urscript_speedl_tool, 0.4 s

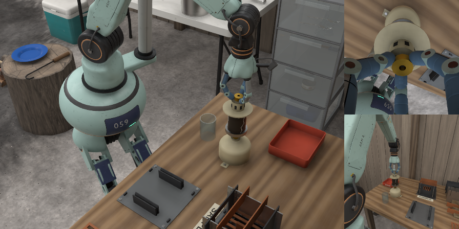R 171 737 991, 0 100 1, -63 1 -78, 22, tips 0 -18 146, 18 10 146, -17 9 146. Base. Camera 989, -3 63 78, 100 4 0

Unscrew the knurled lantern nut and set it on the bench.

speedl(in_tool([0.000, 0.000, 0.002, -0.02, 0.00, -1.86]), a=5)
rq_move(244)
set_thumb([0.000, 0.006, -0.003])
set_index([-0.006, -0.003, -0.003])
set_middle([0.007, -0.001, -0.002])
set_base([0.000, 0.000, 0.000])
